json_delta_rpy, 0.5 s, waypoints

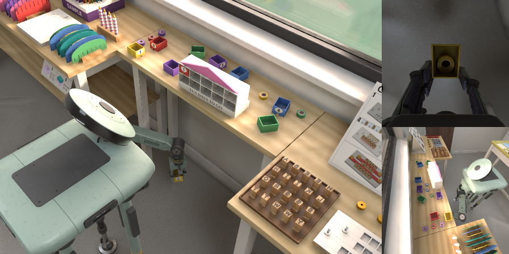R 578 98 239, 2 1 -100, 83 -56 1, 49. Base. Camera -265 -789 1862, 51 48 -71, 70 -71 2

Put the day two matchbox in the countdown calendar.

{"arm": {"position": {"x": 7.0, "y": 10.3, "z": 5.4}, "rotation": {"roll": -19.2, "pitch": 10.7, "yaw": -1.7}, "grip": 0.39}, "base": {"forward": 0.0, "left": 0.1, "turn_left": 0.0}}
